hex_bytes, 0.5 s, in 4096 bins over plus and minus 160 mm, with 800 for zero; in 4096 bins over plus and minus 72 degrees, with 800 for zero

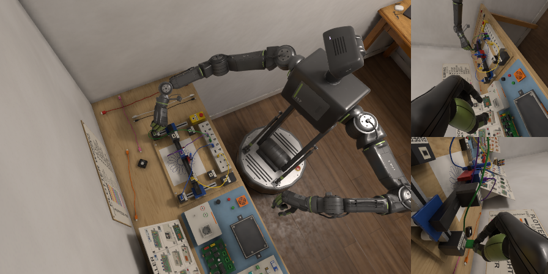R -218 1332 584, -57 73 -38, 39 -16 -90, 0, tips 14 42 124, 16 53 126, 7 45 64, -10 42 57, -22 41 52. L 332 1178 170, -52 74 -42, 64 0 -77, 11, tips 15 -28 124, 15 -66 126, 6 -43 74, -10 -40 66, -21 -39 59. Base. Camera 1424, 3 92 38, 100 -3 0

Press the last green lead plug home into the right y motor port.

8477DF8448228598B1FFF7FD80D7FF8008008008008008008038037F480080080080380A7FE800800800E13800800800800800800800800800800800800800800800800800800
